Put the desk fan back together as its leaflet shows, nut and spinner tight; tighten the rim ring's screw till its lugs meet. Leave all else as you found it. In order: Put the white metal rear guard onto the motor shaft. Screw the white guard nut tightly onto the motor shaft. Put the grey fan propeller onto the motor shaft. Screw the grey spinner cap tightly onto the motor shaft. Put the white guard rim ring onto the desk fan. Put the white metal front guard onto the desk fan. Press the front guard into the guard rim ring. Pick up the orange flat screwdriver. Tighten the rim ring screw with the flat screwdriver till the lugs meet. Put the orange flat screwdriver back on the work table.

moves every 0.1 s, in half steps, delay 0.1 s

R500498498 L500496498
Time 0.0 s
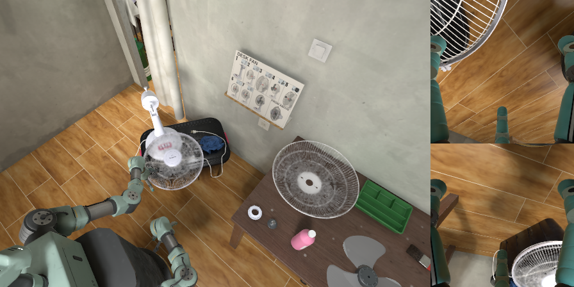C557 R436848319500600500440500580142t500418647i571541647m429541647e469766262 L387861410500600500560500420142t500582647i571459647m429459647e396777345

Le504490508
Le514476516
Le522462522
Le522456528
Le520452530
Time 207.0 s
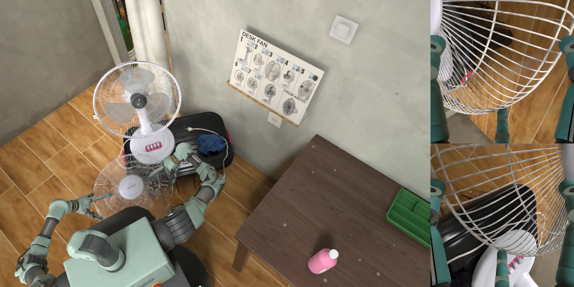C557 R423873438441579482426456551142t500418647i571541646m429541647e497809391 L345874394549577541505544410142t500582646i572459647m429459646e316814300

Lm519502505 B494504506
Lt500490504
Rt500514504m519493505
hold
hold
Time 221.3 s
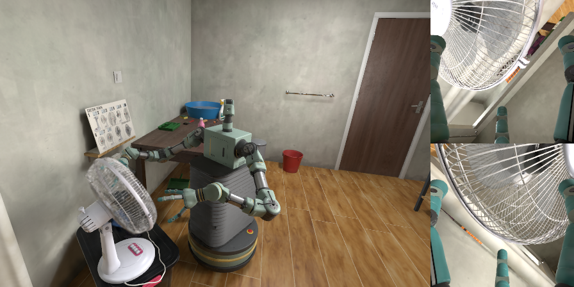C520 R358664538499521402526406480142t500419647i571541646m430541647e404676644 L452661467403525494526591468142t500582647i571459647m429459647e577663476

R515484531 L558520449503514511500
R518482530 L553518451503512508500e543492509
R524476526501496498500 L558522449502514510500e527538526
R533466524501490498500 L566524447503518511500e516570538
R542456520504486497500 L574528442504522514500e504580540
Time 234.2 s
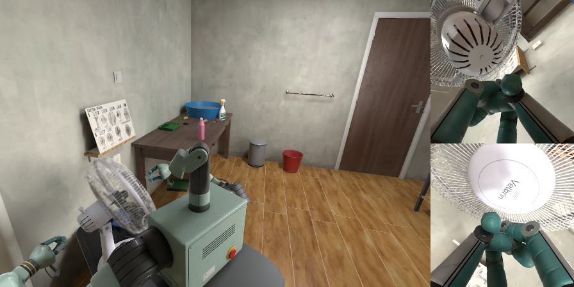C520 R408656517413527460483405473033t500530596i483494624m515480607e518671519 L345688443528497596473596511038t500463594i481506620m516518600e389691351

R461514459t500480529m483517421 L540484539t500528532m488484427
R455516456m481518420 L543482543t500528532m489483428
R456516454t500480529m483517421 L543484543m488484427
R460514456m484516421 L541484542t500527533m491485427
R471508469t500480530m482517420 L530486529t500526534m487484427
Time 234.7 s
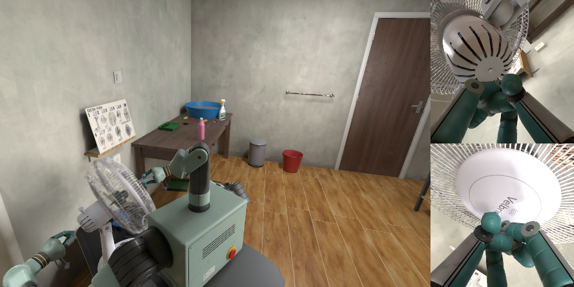C520 R399659509413527460483405474033t500531596i483494624m515480607e511674516 L352686451528497596473596511037t500464592i481506619m516518600e392695353

Rm485516421 L517490516m491486426
Rt500480529i520507406m482517420 Lt500529537m489485427
Rt500480529m485516421 Lt500529536m488485426
R498498495t500480529i520507406m483517420 Lt500528535i519494411m489486427
Rt500476531i520506406m485516421 Lt500529537i522493410m488486426
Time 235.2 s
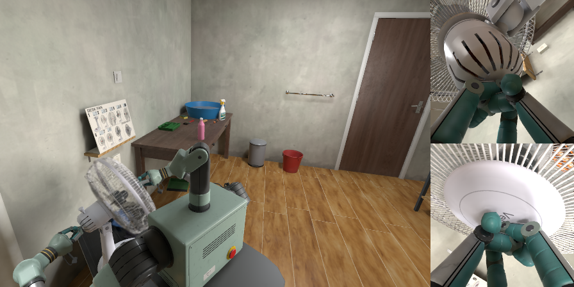C520 R397660507412527460483405474033t500531596i483494623m515480606e510675515 L355685455528497596473596511037t500464593i481506619m516518599e393695354

Rt500478529i520507406m486515421 Lt500528537i520493410m491487426
Rt500476531i520506406m484516420 Li520494411m489487427
Rt500480529i518505408m486515421 L499498497t500528537m489486426
Rt500481529i519507406m484516420 Lm489487427
Ri520507406m486515421 Lt500528537m488487425
Rt500480530i519506407m485515421 Lt500528538m491488425
Ri520507406m486515421 Lt500528537m487486425
Ri519505408m487514422 Lm491488425
Rt500480530i518505406m487515421 Lt500525534m490488426
Ri517504407m487514421 L503496499t500529536m491488424
Rt500480530i520507406m487515421 L505496503m489486426
R498498495i519506407m488514421 L508494506t500529536m490488426
R497500494t500480530i520507406m485515420 L508494506t500530537m489487425
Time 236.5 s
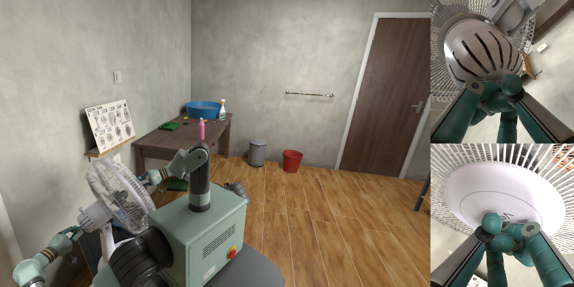C520 R397660507412527460483405474034t500532597i483495623m515481606e509675515 L355685455528497596473596511038t500462596i481506619m516518599e393695354

R495500493t500480529i520506406m488514421 L506494506t500528536m489488426
R494500490t500476532m486515420 L507494508t500525532m489487425
R492500489t500475531i518505407m489514421 L509494509
Rt500474532i520506407m486515420 L510494512t500526534m490488426
R490502488t500478529m488515421 Lt500526534m491487425
Rt500476532m486515420 Lt500526533m487486426
Rt500479531m488515421 Lt500527533m491487426
Rm489514421 Lt500527533m489485428
Rm488515421 Lt500527533m488485427
Rm489514421 Lt500528533m490486428
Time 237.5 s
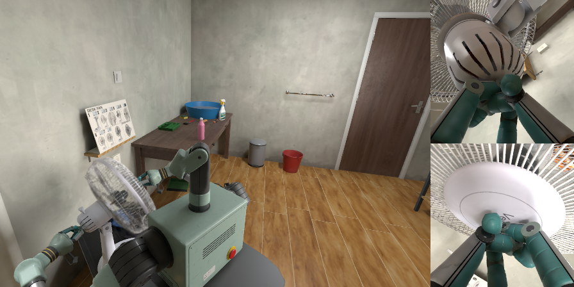C520 R396660507412527460483405474034t500532596i483495623m515481606e509675515 L356684455528497596473596511038t500463593i481506619m516518599e393695354

Rm487515420 Lm488484428
R492502485m489514421 L511492513t500528533i523492410m491484428
R491502484t500479531m487515420 L512492515i531487409m489483429
Rt500479531m490514421 Lt500528533i537483409m488483428
R490504481m487515420 L513492518t500529534i537482409m491484429
R488504480m489515421 L515492519t500529533m488482429
R487504477t500475533m487515420 L517490520i537481409m487481429
R486506479t500479530m489515420 L518490521t500531537i537480410m488482428
R487506477t500474533m489513421 Lt500528536i533481408m488480429
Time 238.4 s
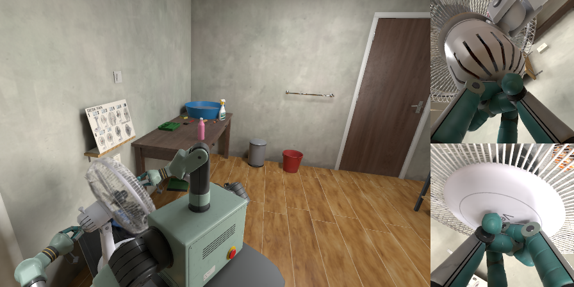C520 R396660506412527460483405474035t500533598i482495623m515481606e509675515 L356684455528497596473596511037t500466589i481508619m516519599e393696354

Rm489515420 L519492524t500528536i533479409m487481428
Rm489514421 Li533479409m488479430
Rt500478531m489515420 Lm487480428
R486506479t500479532m490514421 Lt500528535m488479430
Rt500476535m487515420 Li532477409m487479428
Ri520505407m490513421 Lt500529535m488478430
R489504483m487515420 L515494519m487479428
R495502488t500475534m490513421 L511498513m488478430
R500498496t500475535m487515420 L503500506i531475410m487478428
R507496504t500475534m489514421 L498504499i531476410m487477429
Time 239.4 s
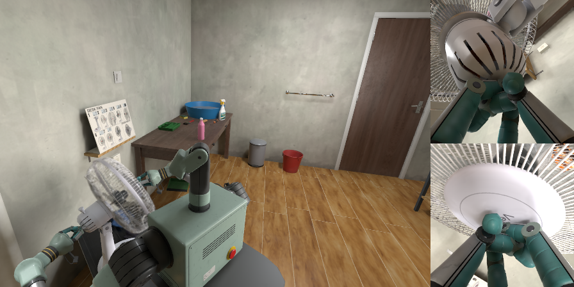C520 R396660507412527460483405474034t500533597i482495622m515481605e509675515 L356684455528497596473596511037t500467589i481509619m516520600e393695354

R521488520t500475535m487515420 L484510478i531475410m487478428
R540478544m489514420 L464516447500500500500i525482409m487477429
R561466559t500475533m488515420 L459514415i520489411m487477428
R573458559t500476533m489515420 L472504395t500529536i518491412m487476429
R581454552t500479529m490513421 L494492384t500528536i517492412m488478429
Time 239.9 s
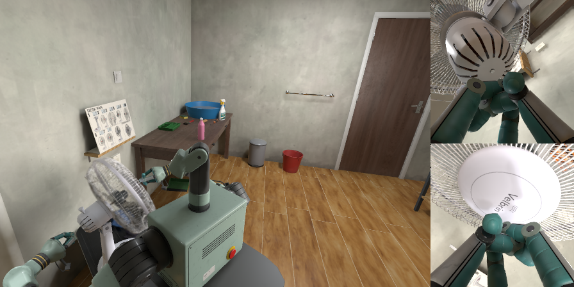C520 R404656515412527460483405474035t500534598i482495622m515481605e516671518 L350687444528497596473596511037t500467589i481508619m516520600e392694348

R585450545t500477531m489515420 L505482378i518493412m486478428
R587450541m490513421 L513478378t500527536m488478429e516484397
R586450539m489515420 L513476380t500525536m489480429e517478398
R572458531t500473532m490513421 L514480401m486480428
R544472519t500477530m487514420 L509486439m489480428
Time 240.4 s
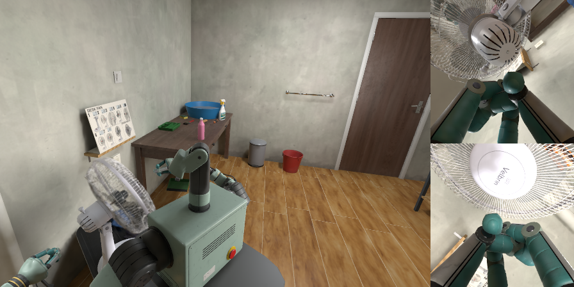C520 R421647523412527460483405473034t500533597i483495623m515481605e529664522 L352683420528497596473596511036t500468588i481508619m516520600e396691327

Rt500475534m490513421 Lt500524537m489482428
Rt500475534m487514420 Lm489481428
Rt500475535m491513419 Lm489483428
R503496499t500475534i518505408m491513421 Lt500524536m487482427
Rt500475535i519506407m487514420 Lt500524536m489482427
Rt500475534i518505409m489515421 Lt500524536m489484428
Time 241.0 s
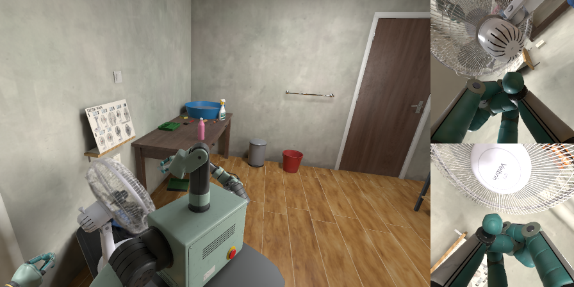C520 R423645525413527460483405473034t500533597i483495623m515482605e531663523 L352683417528497596473596511037t500467590i481508619m516520600e396690324

Rt500475535i517504408m490513421 L503498499t500524537m487483426
Rt500475533m488514420 Lm490484427
Rt500475534m489514421 Lt500524536m487483426
Rt500475533 Lt500524536m489483426
Rt500479530m488514420 Lt500527537m490485427
Rt500475532m489514420 Lt500523535m489483426
Rt500473533m488514420 Lt500524535m490485426
Rt500475532i514501409m492512421 Lt500527537m487484425
Rt500464539i502494422m507503433 Lt500524535m489485426
Rt500441548i490489465m521493467 Lt500525534m486485426
Rt500411549i509501513m509498513 Lm487485427
Rt500396545i555529535m469521546 Lt500525534m487486428
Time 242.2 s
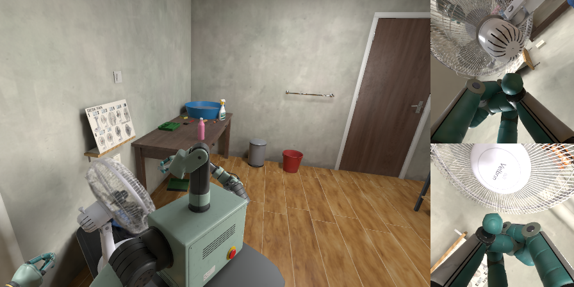C520 R423645525413527460483405473035t500533602i485495624m516478611e531663523 L352683416528497596473596511038t500464593i481507619m516519599e396690324

Rt500400538i582546520m419557535 Lm484486427
Rt500410516i569542504m434554520 Li520492411
Rt500458495i540522490m453536499 Li518494412m484485428
Rt500485498i517509493m478518494 Li521493411m483486427
Rt500493500m489512495 Li517496413m488488431
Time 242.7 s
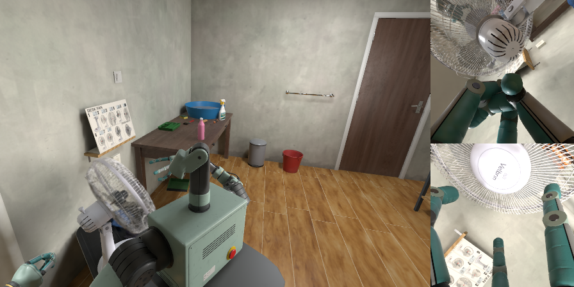C520 R423645525413527460483405474127t500428644i564536652m438528653e531663523 L352683416528497596473596511038t500464593i481507619m516518599e396690324

Rt500494500 Lt500533540i501504427m502497444
Rt500496500m498504497 Lt500559551i491510467m511506482
Rt500497501 Lt500592553i508499515m494498531
Ri504503498m499502498 Lt500605549i553471539m447471557
Rt500499501m498502499 Lt500605541i581455527m414445540
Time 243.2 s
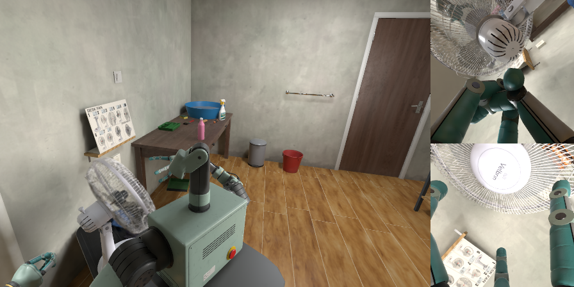C520 R423645525413527460483405474142t500419645i567538650m431538648e531663523 L352683416528497596473596511031t500470612i490508632m512525620e396690324

Ri504503497 Lt500586516i567459507m431449516
Ri502501498 Lt500537495i542475491m455467493
Ri501501498 Lt500515498i520488492m482482493
Rt500499501i502501497m500501499 Lt500509500
Lt500503501m498494498
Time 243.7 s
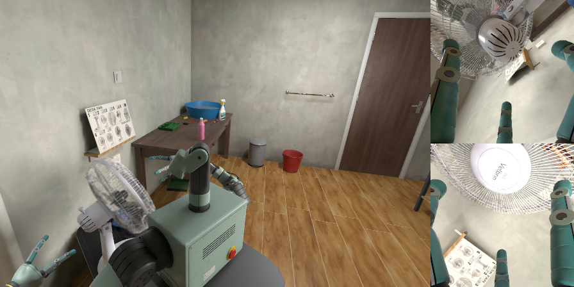C520 R423645525413527460483405474142t500419646i568539650m429540647e531663523 L352683416528497596473596511137t500577643i564463652m429465649e396690324

Lt500501502m499497500
Lt500502501i506496497m500498500
Lt500502501
Lt500502501i505497497m501499500
R504498497t500505500i496498500m504498500 L502496501498502504500t500495501i500500497m504501499
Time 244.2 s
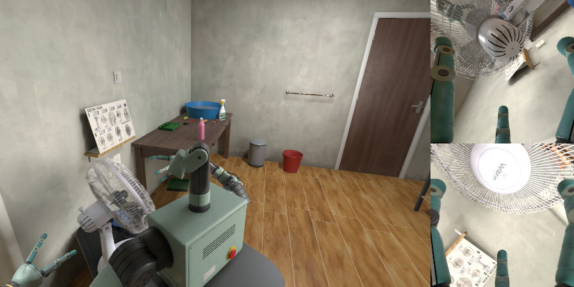C520 R423645525413527460483405473142t500418647i571541647m429541647e531663523 L352683416528497596473596511142t500581645i568461650m428461648e396690324

R514502491504504497500t500512500i489494500m511494500 L499492497491516522500t500484501i493504498m510505499
R526506484506506492500t500511500i490494500m510494500 L497484496482530543500t500486500i493504497
R535508480510510489500t500509500i491495500m509494500e540496496 L493480492476542558500t500490500m506503499
R539510478510510489500t500506500i491495500m510494500e545492497 L494478490473546565500t500496500i495503498m507503498
R540510476510512489500t500506500i490494500m510495500e548490496 L495478488472548566500t500496501i492505499m508504499
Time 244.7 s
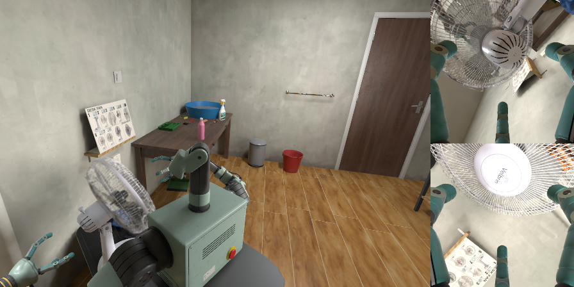C520 R427647522412532464478407471119t500431647i558534647m442533647e537662522 L352682416543514589453588509120t500565646i560465647m440466648e385680328

R540510476510510489500t500506500i491495500m510495500 L498478490471546568500t500496500i491505499m509504499
R540508476510510489500t500507500i490494500m510495500 L501480489469544567500t500495500i490506500m510506500
R540510476508510489500t500507500i490494500m510494500 L506482489465542567500t500494500i489506500m511506500
R537510477508512489500t500508500i490494500m510494500 L508482489462538568500t500493500i491505500m505503500
R537510477509512487500t500508500i490494500m510494500 L515484490459536569500t500493500i496502500m504502500
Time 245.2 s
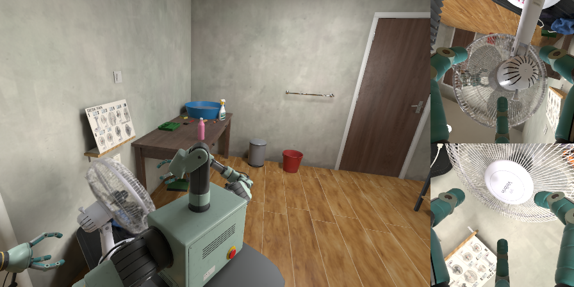C520 R435650518413541474468411467089t500442647i543525647m457525647e548658522 L352679413552555565420559513093t500558647i546474647m455474647e374665332

R538510475511510488500t500509500i490494500m510494500 L517486489459536569500t500493500i497502500m503502500
R540508476511510488500t500509500i491495500m509495500 L523488487457534568500t500501500i494503500m506503500
R540510476510510489500t500510500i495497500m505497500 L528490485453532563500t500487499i479512496m522513496
R539510478510512489500t500512500i496498500m503498500 L535494485447526562500t500496500i496503500m505503500
R537510477510510489500t500505499i498499499 L540496485444524559500t500498500i506497501m495497501
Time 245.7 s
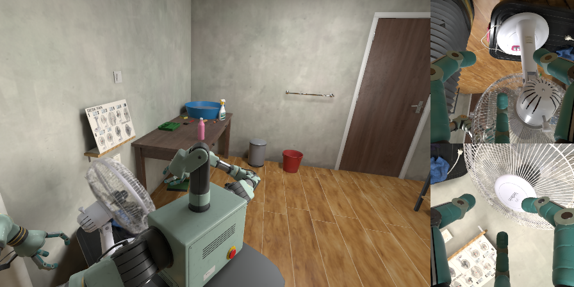C520 R443652514415550484458417463061t500457647i531518647m469518647e557652521 L356678410528591531405521522064t500546646i531482645m468482645e368652335

R536508478508510489500t500509497i487493496m513493496 L541500486446520555500
R527506483506508492500t500503499i498499499m502499499 L532500487461514540500m493496500
Rt500511498i489494497m511494496
Rt500501502i506503502m494503502 L507498495491504509500
Rt500499501 L501498498497502501500
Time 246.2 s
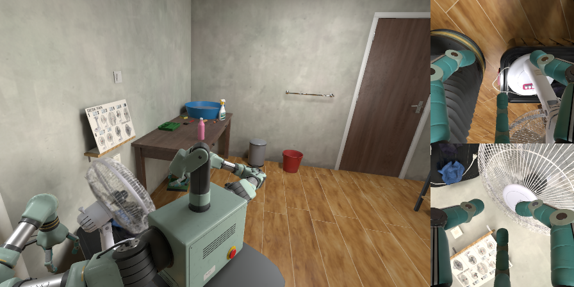C520 R449654511417555492451421462039t500469645i522513644m478513644e562648520 L361679407499600501404499529079t500548647i541476647m459476647e365643340

hold
Rt500499500
R501496498 L503496499
R501490498e495498502 L503490499e500490500
R501482498e495490502 L501480498e500480500
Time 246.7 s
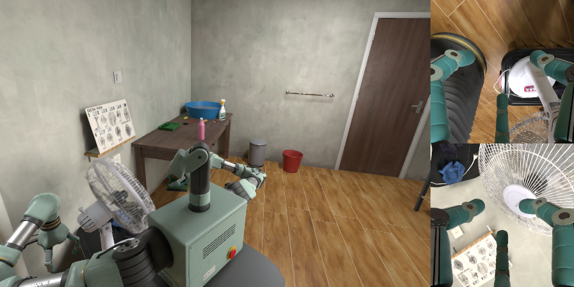C520 R448654511417555492451422462052t500466647i529517647m471517647e562648520 L361679407500600500405500530080t500548647i541476647m458476646e365643340

R501470498e496476500 L501470498e500470500
R501458498e496464500 L501460498e499462502
R501448498e496454500 L501448498e499452502
R501438498e495446502 L501438498e499444502
R503430499e494440503 L501430498e498436504
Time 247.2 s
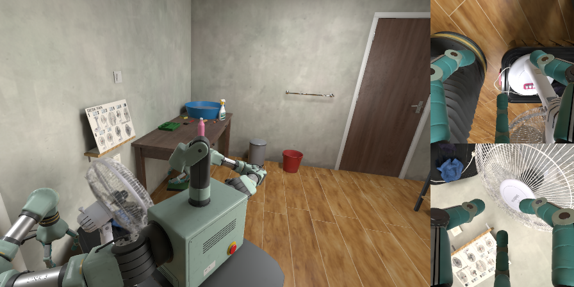C520 R448647511417555492451422462052t500466647i529517647m471517647e562640520 L361672407500600500405500530080t500548647i541476647m458476646e365634340

R503434499e494442503 L501434498e498438504
R503440499e495448502 L501440498e498444504
R501444498e495450502 L501444498e498448504
R501446498e495452502 L501446498e500450504
R501448498e496454500 L501448498e501452503
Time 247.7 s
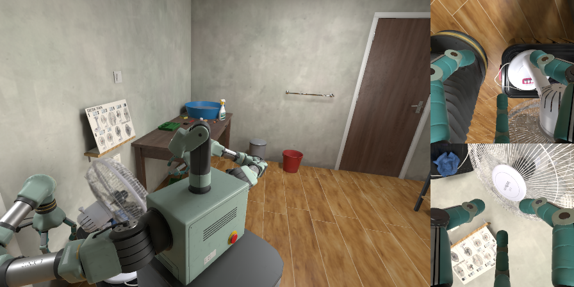C520 R448634511417555492451422462052t500466647i529517647m471517647e562628520 L361659407500600500405500530080t500548647i541476647m458476646e364621340

R501446498e496450500 L501446498e501450503
R501444498e496448500 L501444498e501448503
R501440498e497444501 L503440499e500444504
R501440498e497444501 L503440499e500444504
R503438499e496444503 L502438501e500442504
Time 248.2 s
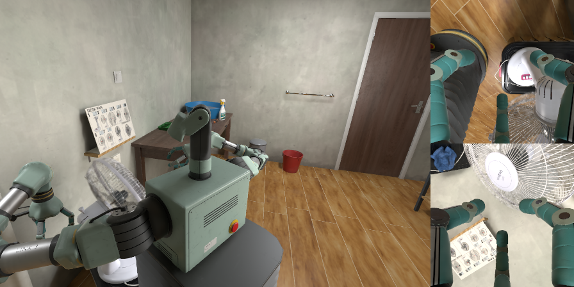C520 R448623511417555492451422462052t500466647i529517647m471517647e562617520 L361648407500600500405500530080t500548647i541476647m458476646e364610340

R503442499e495448502 L500442500e500446504
R503446499e496450500 L501446498e500450504
R501446498e496450500 L501446498e501450503
R501444498e496446500 L501444498e501446503
R501438498e495444502 L501438498e499442502
